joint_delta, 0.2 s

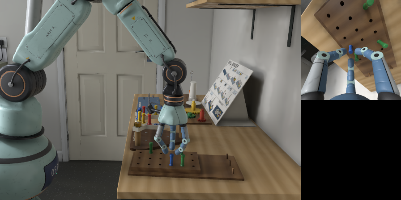R joints 6 24 108 2 39 -30, 446 -53 81, 0 0 -100, 93 38 0, 25, tips 0 -21 147, 18 10 146, -18 10 147. Torso joints 243. Base. Camera 350 -990 485, 2 97 -25, 100 -2 2

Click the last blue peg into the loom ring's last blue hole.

R500517502501481500491t500505500i496498500m504498500 B500500500
